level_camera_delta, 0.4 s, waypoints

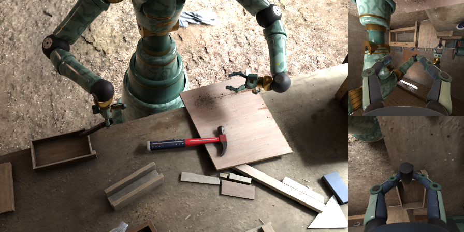R -165 1158 685, -2 100 -3, 24 -3 -97, 12, tips 0 -11 96, 0 12 96. L 253 1121 842, -91 34 25, -27 0 -96, 44, tips 0 28 96, 0 -27 97. Camera 1272, 4 85 53, 100 -5 0

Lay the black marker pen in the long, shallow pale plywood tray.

R404535464494496532488t500517491i500474485 L499500500500500500501t500500500i500499500
